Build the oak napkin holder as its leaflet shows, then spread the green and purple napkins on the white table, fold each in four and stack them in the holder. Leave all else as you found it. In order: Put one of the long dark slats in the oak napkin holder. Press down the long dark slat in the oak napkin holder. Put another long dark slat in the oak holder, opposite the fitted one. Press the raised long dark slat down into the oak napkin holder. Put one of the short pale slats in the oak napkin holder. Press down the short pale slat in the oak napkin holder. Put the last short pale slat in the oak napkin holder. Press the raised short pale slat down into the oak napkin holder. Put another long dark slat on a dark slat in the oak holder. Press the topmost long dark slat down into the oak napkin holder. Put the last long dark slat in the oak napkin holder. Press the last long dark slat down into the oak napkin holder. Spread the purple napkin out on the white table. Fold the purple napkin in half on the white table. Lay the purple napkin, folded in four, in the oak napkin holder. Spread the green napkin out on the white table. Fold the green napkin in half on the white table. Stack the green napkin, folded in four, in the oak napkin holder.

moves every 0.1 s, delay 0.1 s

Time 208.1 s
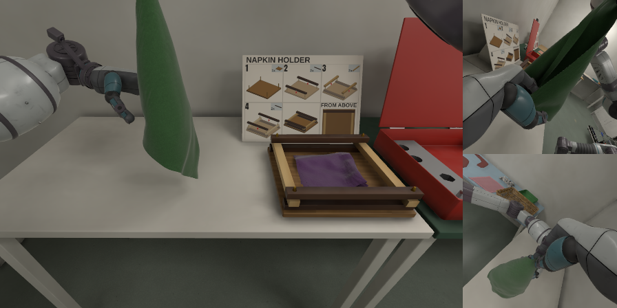C535 R466489370500600500401500483000t520552654i531567655m506564656e565495322 L449554367542544420411500454024t521464653i530421655m506420654e366556297 E500535

Re502497499 L499499502t500497500i500505500m500505500e499495501
L499499502t500497500i500505500e501498501
L499499501t500497500i500505500m500505500
L499499502t500496500i500506500m500505500
L499499502i500506500m500505500
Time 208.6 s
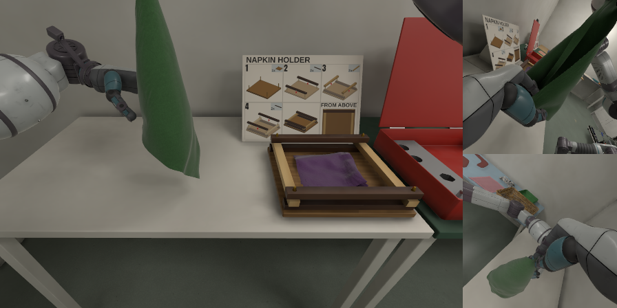C535 R466489370500600500401500483000t520552654i531567655m506564656e565494321 L449553368542544420411500454012t521459653i530428655m506426654e366555298 E500535

L499499502t500496500i500506500m500505500
L499499502t500496500i500506500m500505500
L499499502t500496500i500506499m500505500
L499497501t500496500i500506499m500505500
L499495500t500496500m500505500
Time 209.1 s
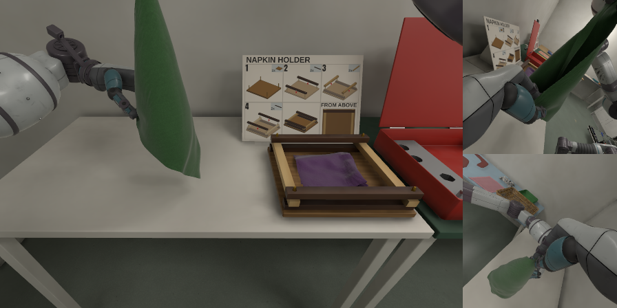C535 R466489370500600500401500483000t520552654i531567655m506564656e565494321 L448553370542543420411500454000t522455653i530436655m506434655e367555299 E500535

L500493500t500494500m500505500
L500491500t500495499i500505499m500502499
L500491500t501487496i499510496m500504497
L500492500t501481494i499514495m500506497
Lt502479493i499514495
